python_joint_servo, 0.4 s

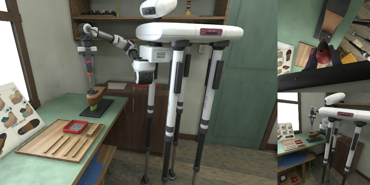R joints 94 112 -61 113 -56 105 113, 557 -184 328, -1 3 -100, -99 -11 0, 31. Torso joints 657. Base. Camera 567 874 521, -30 -89 -35, -95 31 2
arm.servo_j([1.648, 1.951, -1.063, 1.976, -0.976, 1.836, 1.975])
arm.gripper.move(0.031)
torso.move(0.657)
base.move(0.000, 0.000, 0.000)

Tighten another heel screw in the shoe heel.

arm.servo_j([1.600, 1.896, -1.019, 1.956, -1.001, 1.916, 1.942])
arm.gripper.move(0.022)
